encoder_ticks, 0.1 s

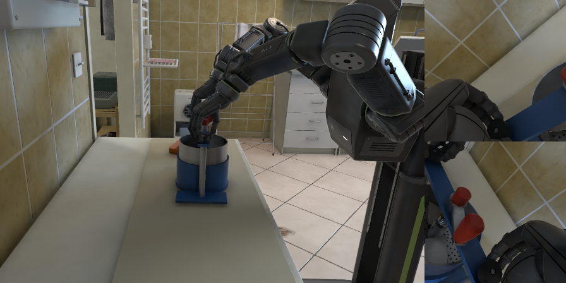R joints 130 31 -124 106 93 -44 46, 536 -60 997, 0 -2 -100, 88 48 -1, 22, tips 11 23 104, 18 58 105, 3 57 105, -11 53 102, -23 54 92. L joints 135 34 -128 111 83 -63 87, 534 137 997, -1 0 -100, -98 -19 1, 20, tips 14 -25 104, 18 -58 105, 3 -58 105, -11 -53 103, -23 -55 92. Torso joints 624. Base. Camera 538 997 1275, -3 -95 -32, -100 1 4
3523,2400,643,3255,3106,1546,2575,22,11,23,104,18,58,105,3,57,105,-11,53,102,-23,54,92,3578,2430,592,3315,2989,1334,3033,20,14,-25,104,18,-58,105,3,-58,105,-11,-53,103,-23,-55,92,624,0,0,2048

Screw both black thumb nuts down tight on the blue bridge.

3567,2281,616,3260,3016,1355,3093,6,14,37,100,17,47,102,3,54,104,-11,53,102,-23,53,92,3506,2567,664,3296,3082,1495,2494,5,13,-42,98,18,-48,102,3,-51,103,-11,-53,103,-23,-54,92,625,0,0,2048
